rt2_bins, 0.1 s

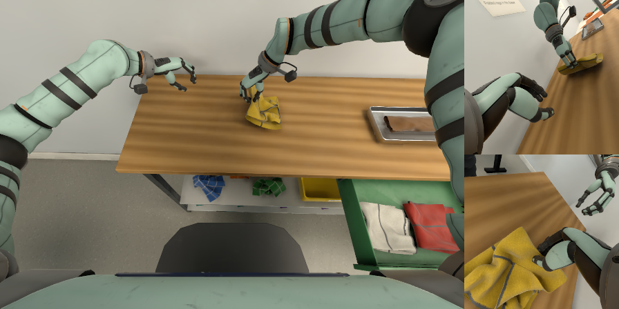R 567 -67 912, 0 -17 -99, -3 99 -17, 1, tips 14 35 103, 18 48 105, 4 49 105. L 582 137 962, 11 -36 -93, -58 73 -36, 23, tips 13 -21 104, 18 -57 105, 4 -57 105. Base. Head 0 55. Camera 128 1 1354, 47 0 -88, 0 -100 0

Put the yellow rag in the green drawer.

0 126 124 136 129 128 128 255 128 128 128 128 128 128 128 128 128 128 128 128 128 128 128 181 128 128 128 128 128 128 128 128 128 128 128 128 128 128
